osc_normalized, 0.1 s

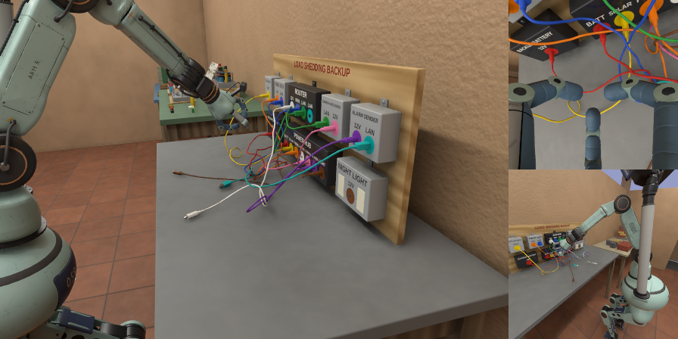R 546 307 161, 66 30 -68, -45 -56 -69, 27, tips 0 -21 133, 19 11 132, -19 10 132. Base. Camera 315 -786 424, 22 91 -35, 97 -25 -4

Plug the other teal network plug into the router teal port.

[-0.034, -0.006, -0.004, -0.051, -0.027, 0.160, 0.62, 0.000, 0.000, 0.000, 0.000, 0.000, 0.000, 0.000, 0.000, 0.000, 0.000, 0.000, 0.000]
